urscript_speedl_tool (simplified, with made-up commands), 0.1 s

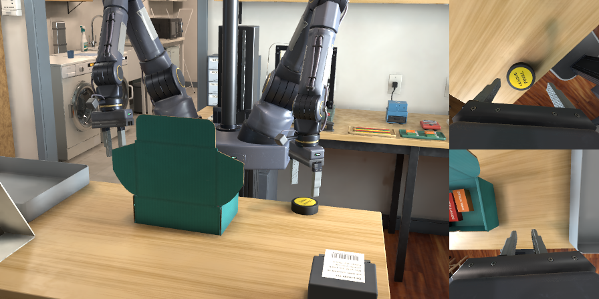R -307 408 1375, 10 98 -17, -95 14 27, 30. L 229 479 1309, 0 100 0, -39 0 92, 100. Base. Camera 549, 0 28 96, 100 -1 0

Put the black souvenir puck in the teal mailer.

right: speedl(in_tool([0.000, 0.000, 0.000, 0.00, 0.00, 0.00]), a=5)
right: rq_move(184)
left: speedl(in_tool([0.003, 0.003, 0.031, 0.00, 0.00, 0.00]), a=5)
left: rq_move(24)
set_base([0.000, 0.000, 0.00])
